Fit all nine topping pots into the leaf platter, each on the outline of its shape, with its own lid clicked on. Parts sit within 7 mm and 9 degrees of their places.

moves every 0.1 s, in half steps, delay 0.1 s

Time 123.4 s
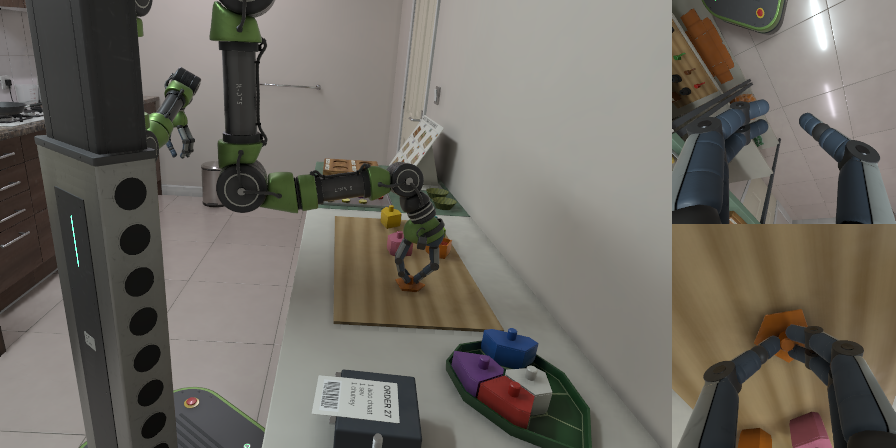C521 R551623487490599501402489514005t500489645i512511646m488511647e454570477 L373589628509599496412510547031t500525646i512476646m488476646e369570546

hold
Ri500493498
Rt500509496m500491497
hold
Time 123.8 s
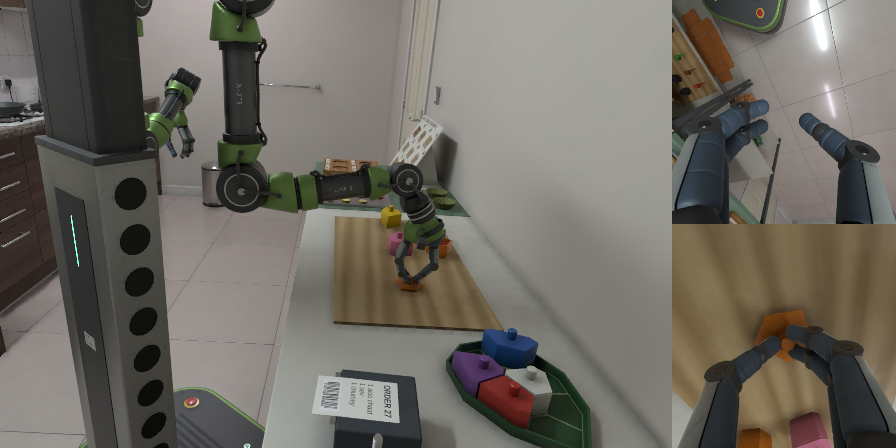C521 R551623488490599501402489514005t500489645i512511647m488511647e454570477 L373589628509599496412510547031t500525646i512476646m488476646e369570546

hold
R498486498
R500472502500502500500
R508440514500510500500
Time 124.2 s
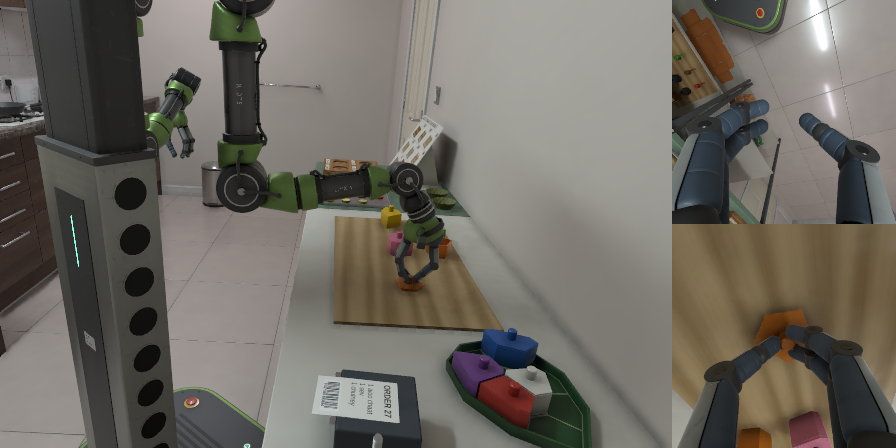C521 R551621488490599501402490515005t500489645i512511647m488511647e454570477 L373589628509599496412510547031t500525646i512476646m488476646e369570546

R518416532500522500500
R538404566500544500500
R554410596500564500500
R567436622500580500500
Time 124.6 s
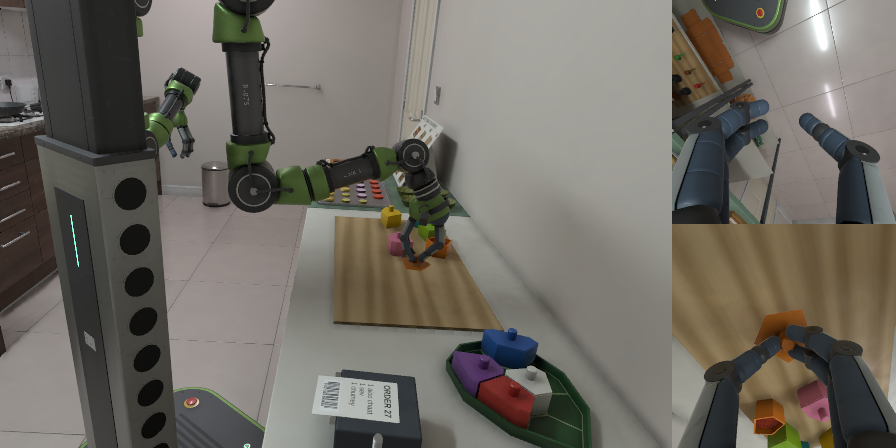C521 R556607497490599503407490535005t500489645i512511647m488511647e464569479 L373589628509599496412510547031t500525646i512476646m488476646e369570546

R573464634500588500500
R577484640498592500500
R577492640498594500500
R571494632500590500500
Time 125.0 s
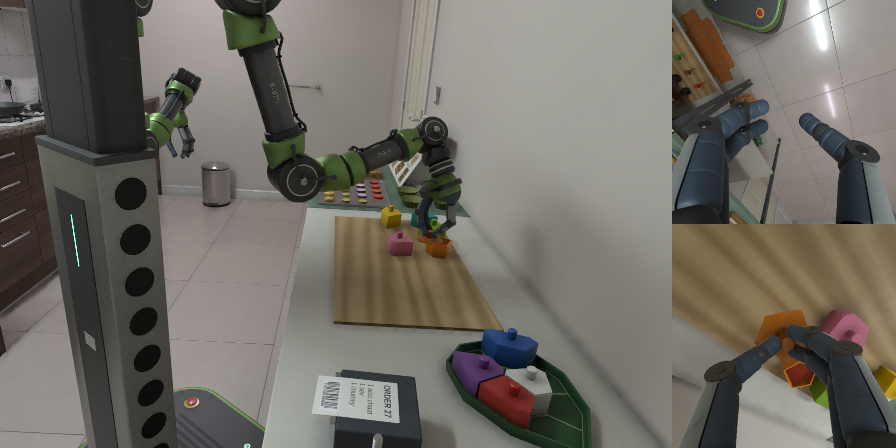C521 R569603520492599507436490576005t500489645i512511647m488511647e486564492 L373589628509599496412510547031t500525646i512476646m488476646e369570546

R563494618500580500500
R548496588500560500500
R530496556500540500500
R514496528
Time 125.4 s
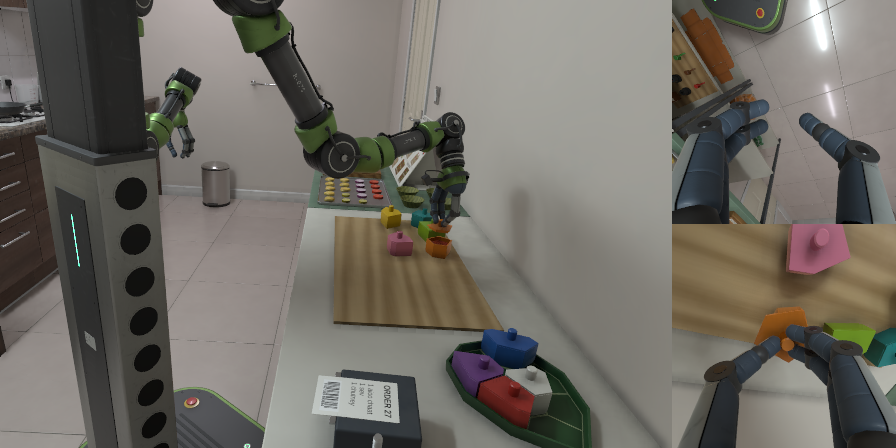C521 R578603536495599509469490595005t500489645i512511647m488511647e501554504 L373589628509599496412510547031t500525646i512476646m488476646e369570546

hold
hold
hold
hold
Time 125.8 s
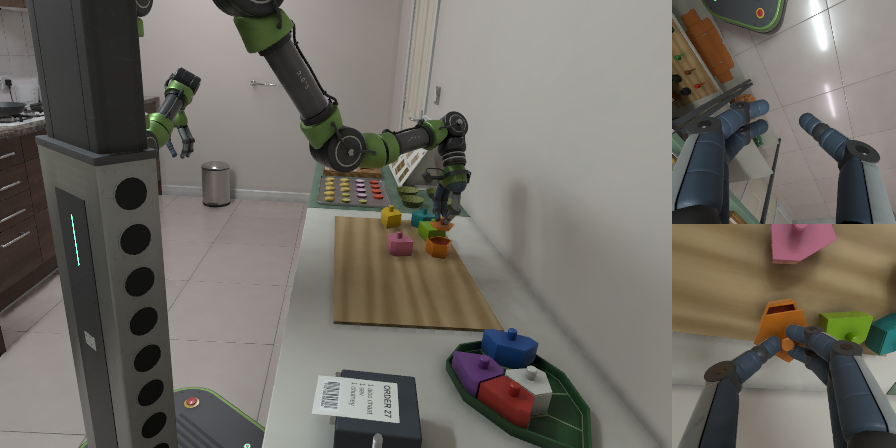C521 R579603538496599509473490596005t500489645i512511647m488511647e502553505 L373589628509599496412510547031t500525646i512476646m488476646e369570546

R498514500502502496500
R496528500502502492500
R494542500502502492500
R496544498
R498542498
